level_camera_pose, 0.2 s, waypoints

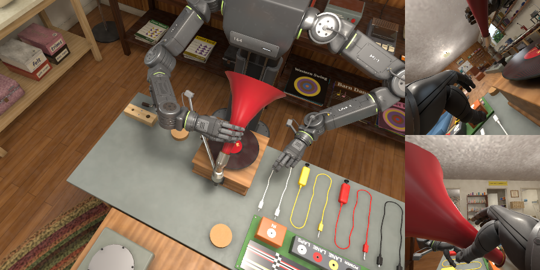R 115 664 436, 87 46 17, 44 -56 -70, 70, tips 13 -2 105, 18 80 106, 4 80 106, -11 81 102, -23 80 90. L 299 839 386, -41 79 -46, 52 62 60, 52, tips 13 -7 105, 20 -72 106, 5 -71 105, -8 -34 56, -18 -33 50. Base. Camera 989, 3 85 52, 100 -3 0
R529666359587546517544444430070t500500500i500500500m500500500r500500500l500500500 L575710347459579454552562560052t500500500i500500500m500500500r500500500l500500500 B500500500

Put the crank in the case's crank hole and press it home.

R521662357587546517544444430070m501500499l500502499 Lt500501500m501500501
